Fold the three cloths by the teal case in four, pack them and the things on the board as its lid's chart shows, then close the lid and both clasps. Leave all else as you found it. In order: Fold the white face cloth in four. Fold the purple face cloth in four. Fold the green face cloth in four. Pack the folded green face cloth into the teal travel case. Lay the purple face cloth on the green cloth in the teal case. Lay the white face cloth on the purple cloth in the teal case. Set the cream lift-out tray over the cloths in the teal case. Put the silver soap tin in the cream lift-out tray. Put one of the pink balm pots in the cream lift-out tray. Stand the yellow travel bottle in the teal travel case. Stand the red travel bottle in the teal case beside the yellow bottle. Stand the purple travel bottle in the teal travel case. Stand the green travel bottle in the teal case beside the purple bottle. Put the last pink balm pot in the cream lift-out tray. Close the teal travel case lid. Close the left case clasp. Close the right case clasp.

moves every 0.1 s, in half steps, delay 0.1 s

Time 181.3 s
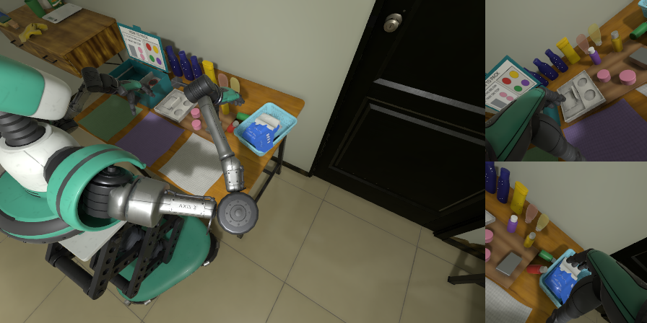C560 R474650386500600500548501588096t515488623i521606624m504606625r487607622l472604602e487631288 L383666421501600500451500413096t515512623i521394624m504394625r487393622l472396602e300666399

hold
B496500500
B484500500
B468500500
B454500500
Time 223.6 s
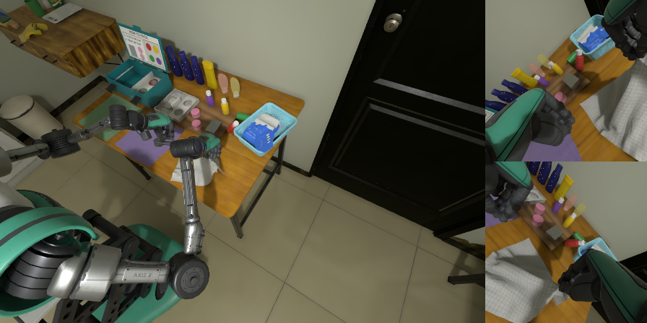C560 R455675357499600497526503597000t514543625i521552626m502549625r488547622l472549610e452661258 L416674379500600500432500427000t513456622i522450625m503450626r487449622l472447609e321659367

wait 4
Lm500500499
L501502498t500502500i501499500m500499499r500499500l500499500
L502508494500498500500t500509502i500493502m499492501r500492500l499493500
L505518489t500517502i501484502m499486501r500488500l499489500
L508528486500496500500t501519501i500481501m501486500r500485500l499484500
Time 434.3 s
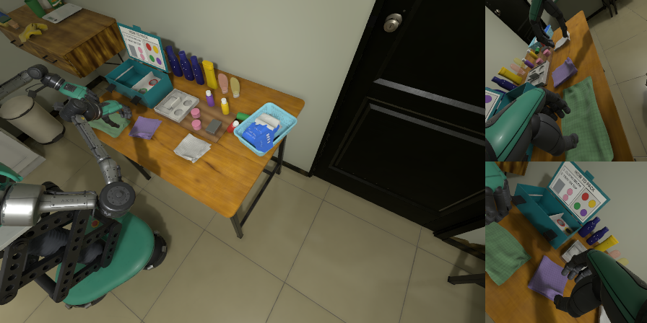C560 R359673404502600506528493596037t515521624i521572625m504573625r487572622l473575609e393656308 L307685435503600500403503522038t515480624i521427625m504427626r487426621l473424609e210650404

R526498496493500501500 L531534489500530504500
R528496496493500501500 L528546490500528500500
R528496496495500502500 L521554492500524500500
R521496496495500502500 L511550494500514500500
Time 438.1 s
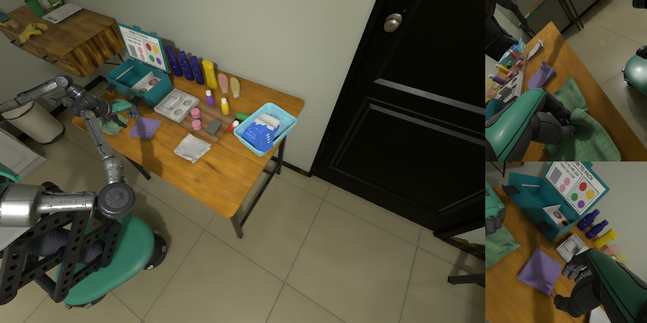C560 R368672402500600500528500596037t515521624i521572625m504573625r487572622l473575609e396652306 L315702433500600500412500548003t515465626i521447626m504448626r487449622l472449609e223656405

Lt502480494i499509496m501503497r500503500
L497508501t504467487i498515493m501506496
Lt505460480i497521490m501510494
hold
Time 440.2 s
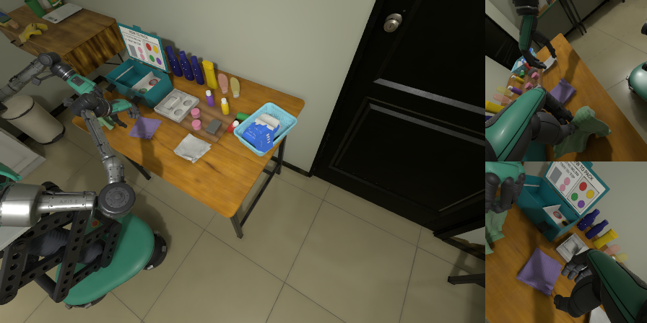C560 R368672402500600500528500596037t515521624i521572625m504573625r487572622l473575609e396652306 L322674431500600500413500549000t515463625i522448626m504448625r487453622l472451609e230649411

L510486498
hold
hold
hold
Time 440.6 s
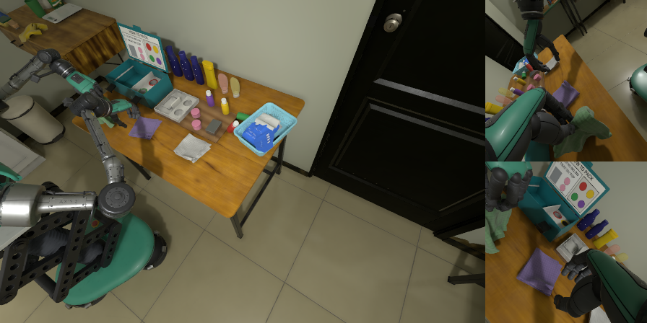C560 R368672402500600500528500596037t515521624i521572625m504573625r487572622l473575609e396652306 L324671431500600499413500549000t515463625i522448626m504448625r487453622l472451609e232648412

hold
hold
hold
hold
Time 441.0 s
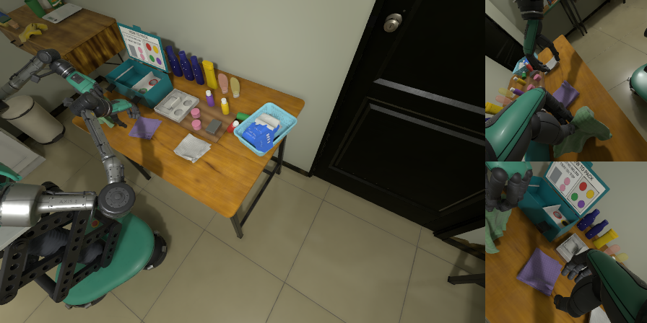C560 R368672402500600500528500596037t515521624i521572625m504573625r487572622l473575609e396652306 L324671431500600499413500549000t515463625i522448626m504448625r487453622l472451609e232648412

hold
hold
hold
hold
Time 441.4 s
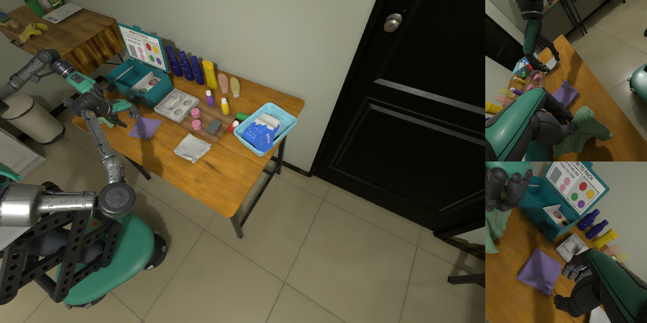C560 R368672402500600500528500596037t515521624i521572625m504573625r487572622l473575609e396652306 L324671431500600499413500549000t515463625i522448626m504448625r487453622l472451609e232648412

hold
hold
hold
hold
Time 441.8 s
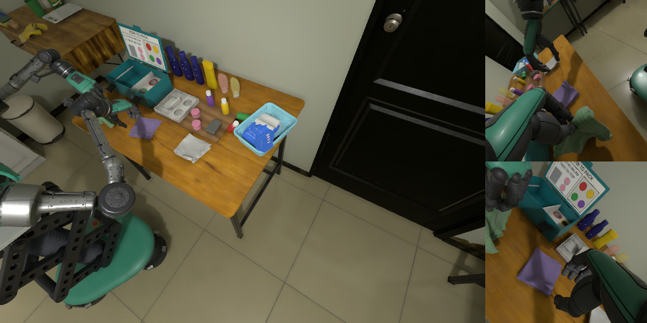C560 R368672402500600500528500596037t515521624i521572625m504573625r487572622l473575609e396652306 L324671431500600499413500549000t515463625i522448626m504448625r487453622l472451609e232648412

hold
hold
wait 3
L500500500499500497500
L501500503497500492500
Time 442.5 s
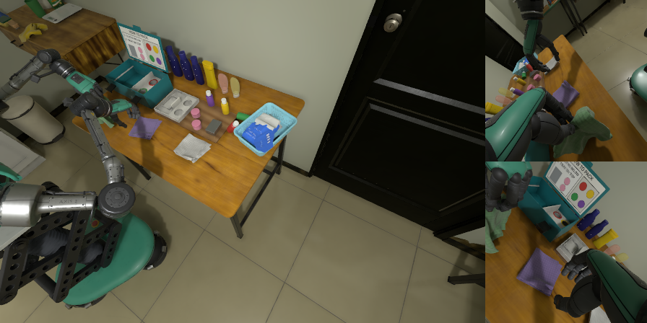C560 R368672402500600500528500596037t515521624i521572625m504573625r487572622l473575609e396652306 L324671431500600499413500549000t515463625i522448626m504448625r487453622l472451609e232648412

L501504503495500487500
L500508504492500483500
L493510506490500483500
L485512511490500483500
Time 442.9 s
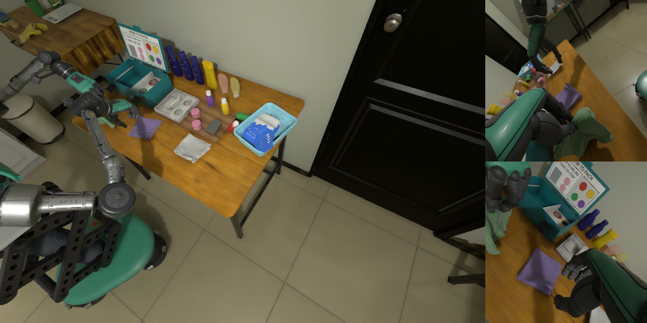C560 R368672402500600500528500596037t515521624i521572625m504573625r487572622l473575609e396652306 L324672431508600496413509548000t515463625i522448626m504448625r487453622l472451609e230650410

L472514514491500481500
L464516519491500481500
L458516521491500485500
L458514523492500488500
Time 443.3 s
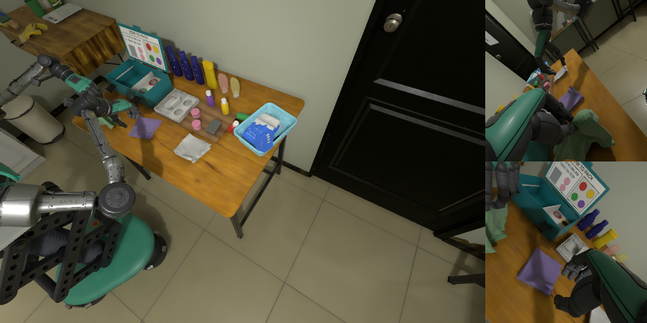C560 R368672402500600500528500596037t515521624i521572625m504573625r487572622l473575609e396652306 L320675434521597489415524547000t515463625i522448626m504448625r487453622l472451609e224653407

L458512523494500489500
L456512522494500489500e471500492
L456514522493500491500
L458514523495500491500
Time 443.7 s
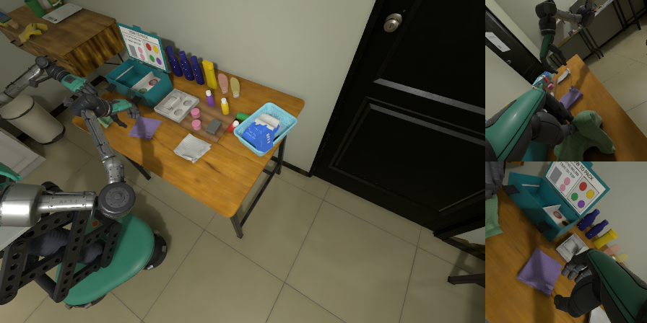C560 R368672402500600500528500596037t515521624i521572625m504573625r487572622l473575609e396652306 L311678439530594484418534546000t515463625i522448626m504448625r487453622l472451609e219655405

L467514516497500492500
L477512512498500495500
L489506506
hold
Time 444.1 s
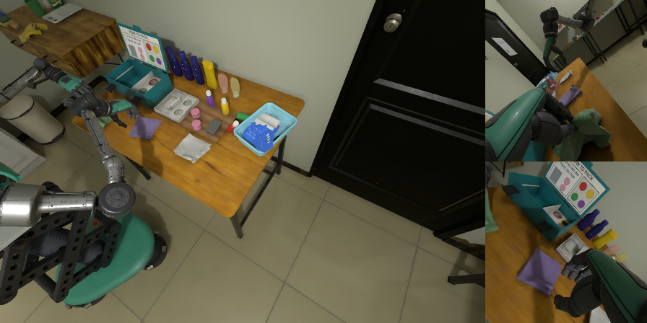C560 R368672402500600500528500596037t515521624i521572625m504573625r487572622l473575609e396652306 L304681443536591481420540544000t515463625i522448626m504448625r487453622l472451609e216655403

hold
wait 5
L492500503498500499500
L483502508499500497500
L474504515497500497500
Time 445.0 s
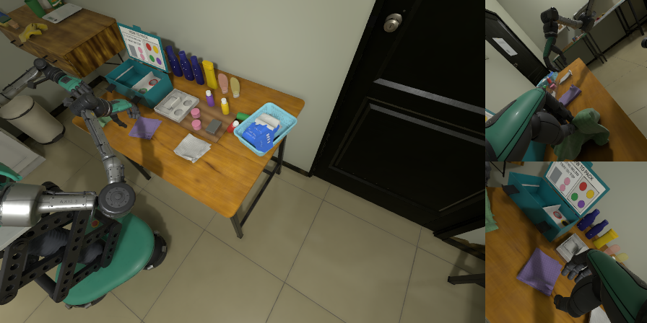C560 R368672402500600500528500596037t515521624i521572625m504573625r487572622l473575609e396652306 L304681443535591480420540544000t515463625i522448626m504448625r487453622l472451609e216655403

L467506516496500494500
L464508519496500494500
L466510518498500495500
L471508516497500497500
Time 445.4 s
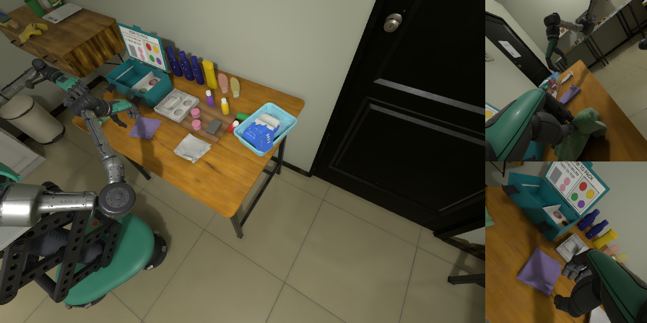C560 R368672402500600500528500596037t515521624i521572625m504573625r487572622l473575609e396652306 L297682446539590478421544543000t515463625i522448626m504448625r487453622l472451609e214655403

L478508510
hold
L497500501
L500500500
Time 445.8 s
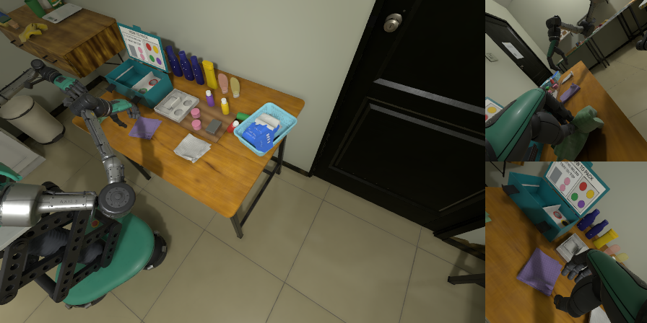C560 R368672402500600500528500596037t515521624i521572625m504573625r487572622l473575609e396652306 L293684449540589477422546543000t515463625i522448626m504448625r487453622l472451609e214655402

hold
L498500499501500498500
L492502503499500497500
L485508509499500497500
L477514514498500495500
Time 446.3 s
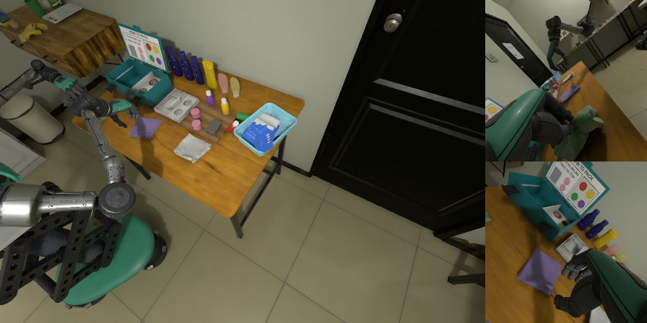C560 R368672402500600500528500596037t515521624i521572625m504573625r487572622l473575609e396652306 L292684449541588477423547542000t515463625i522448626m504448625r487453622l472451609e214655402

L470520515499502493500
L467524516497502492500
L470528515496500494500
L472530514496500494500
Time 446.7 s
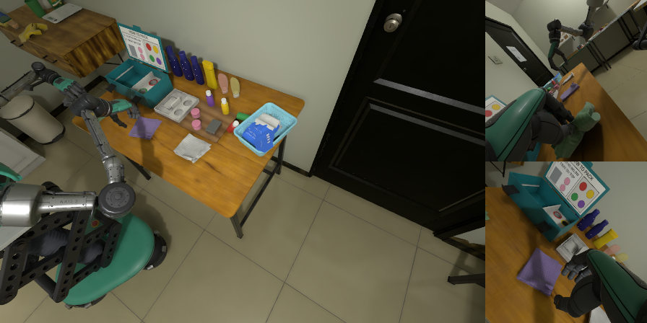C560 R368672402500600500528500596037t515521624i521572625m504573625r487572622l473575609e396652306 L287688452545586476425551542000t515463625i522448626m504448625r487453622l472451609e215655403

L475532513496500494500
L475532513496500494500
L477534514498500495500
L482528512499500497500
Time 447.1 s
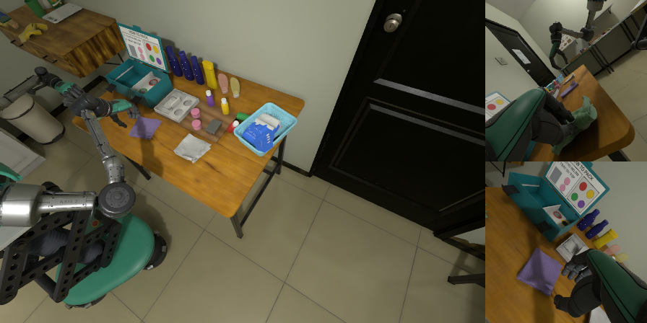C560 R368672402500600500528500596037t515521624i521572625m504573625r487572622l473575609e396652306 L282695455549583473428556540000t515463625i522448626m504448625r487453622l472451609e218655404

L487520505499500497500
L495510502
L497504501
hold
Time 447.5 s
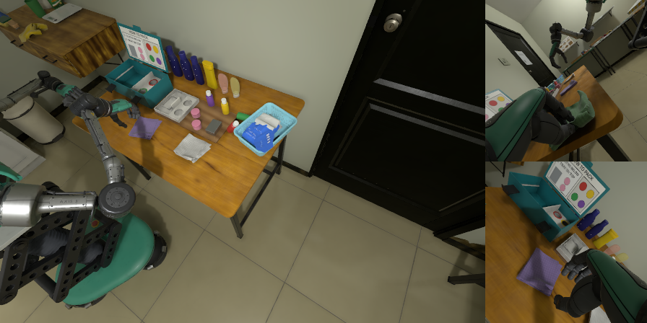C560 R368672402500600500528500596037t515521624i521572625m504573625r487572622l473575609e396652306 L279699457551581472429558540000t515463625i522448626m504448625r487453622l472451609e222655405

hold
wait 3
R489500506500494500500t500505500i500496500m500496500r500495500l500497500
R476502516500486500500t500510500i500491500m500491500r500490500l500492500
R460504527500478500500i500491500m500491500r500495500l500492500
